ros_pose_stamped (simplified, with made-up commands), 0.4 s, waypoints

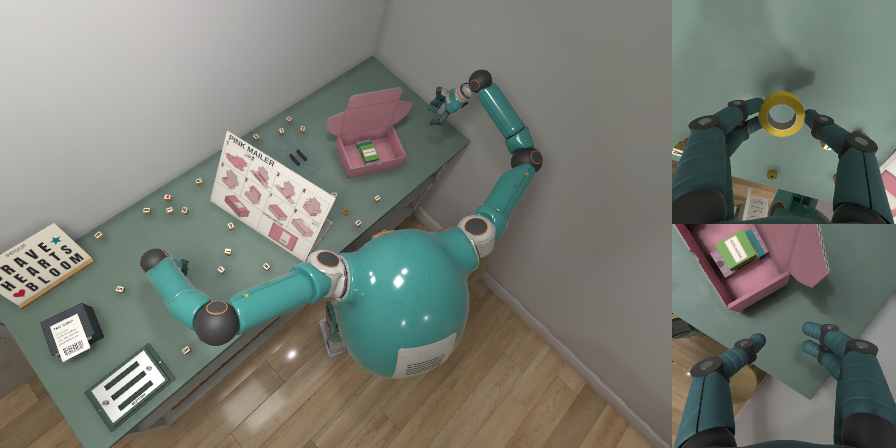R 595 -340 1015, 23 27 -94, 91 -41 11, 40, tips 0 -29 145, 12 28 147, -12 28 146. L 219 651 878, 5 -3 -100, 82 -57 6, 42, tips 0 29 145, 12 -29 147, -12 -29 146. Base. Camera -193 411 2133, 36 -22 -91, -27 -95 12
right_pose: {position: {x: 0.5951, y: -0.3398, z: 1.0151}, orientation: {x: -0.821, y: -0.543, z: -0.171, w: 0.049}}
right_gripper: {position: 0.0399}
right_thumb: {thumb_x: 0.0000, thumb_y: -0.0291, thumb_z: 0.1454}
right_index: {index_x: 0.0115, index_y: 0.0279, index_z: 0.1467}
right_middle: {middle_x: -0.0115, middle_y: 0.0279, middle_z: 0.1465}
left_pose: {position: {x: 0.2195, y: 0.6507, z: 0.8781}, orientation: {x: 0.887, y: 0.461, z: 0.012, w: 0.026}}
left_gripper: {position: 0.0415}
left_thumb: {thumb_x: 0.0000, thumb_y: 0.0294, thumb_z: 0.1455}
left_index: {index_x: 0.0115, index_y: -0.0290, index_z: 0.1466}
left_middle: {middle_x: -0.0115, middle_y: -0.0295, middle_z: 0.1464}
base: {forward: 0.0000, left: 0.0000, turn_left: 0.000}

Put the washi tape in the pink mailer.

right_pose: {position: {x: 0.5951, y: -0.3399, z: 1.0155}, orientation: {x: -0.821, y: -0.543, z: -0.172, w: 0.049}}
right_gripper: {position: 0.0406}
right_thumb: {thumb_x: 0.0000, thumb_y: -0.0294, thumb_z: 0.1454}
right_index: {index_x: 0.0115, index_y: 0.0285, index_z: 0.1464}
right_middle: {middle_x: -0.0115, middle_y: 0.0283, middle_z: 0.1466}
left_pose: {position: {x: 0.2750, y: 0.5817, z: 0.9593}, orientation: {x: 0.946, y: 0.269, z: 0.016, w: 0.182}}
left_gripper: {position: 0.0271}
left_thumb: {thumb_x: 0.0000, thumb_y: 0.0175, thumb_z: 0.1425}
left_index: {index_x: 0.0115, index_y: -0.0192, index_z: 0.1446}
left_middle: {middle_x: -0.0115, middle_y: -0.0208, middle_z: 0.1446}
base: {forward: -0.0002, left: 0.0000, turn_left: 0.000}
